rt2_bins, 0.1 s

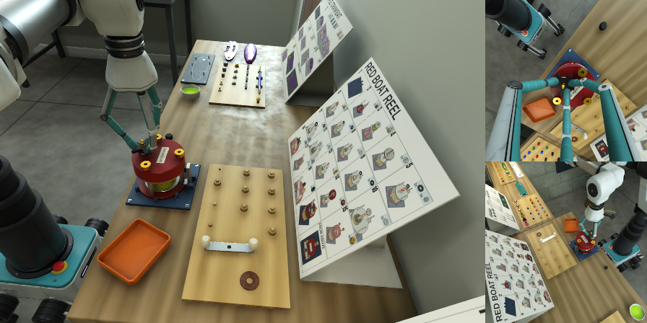R 446 -5 119, 0 0 -100, 98 19 0, 17, tips 0 -24 198, 10 5 199, -7 6 199. Base. Camera 662 -470 530, -2 73 -68, 99 8 6

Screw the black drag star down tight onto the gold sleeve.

0 128 127 128 128 128 106 252 128 128 128 128 128 128 128 128 128 128 128 128
